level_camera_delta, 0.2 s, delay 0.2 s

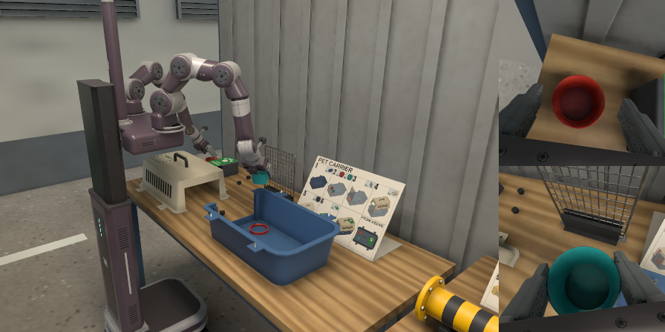R 46 566 1508, 26 71 66, 93 2 -38, 77. L -244 697 2195, 47 79 39, 64 -1 -77, 94. Base. Camera 780, 0 33 94, 100 0 0

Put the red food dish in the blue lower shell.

R500500500500500500491 L505513507500500500500 B500500500
